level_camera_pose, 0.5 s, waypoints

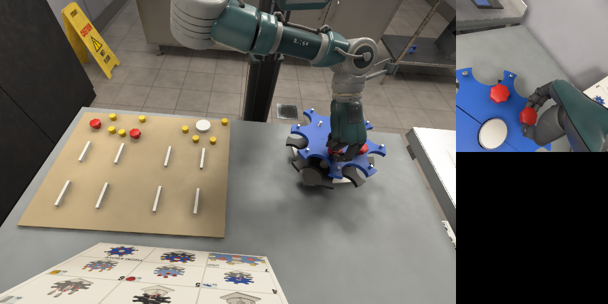R 298 455 352, -1 100 9, 20 9 -98, 27, tips 15 24 124, 24 66 126, 6 66 125, -10 42 56, -22 42 51. Base. Camera 611, 3 81 59, 100 -4 0
R574614338499600509520509402027t500500500i500500500m500500500r500500500l500500500 B500500500

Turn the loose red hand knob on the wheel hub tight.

R574614338507600505424509436012t503524493i498488496m499491496l501499501
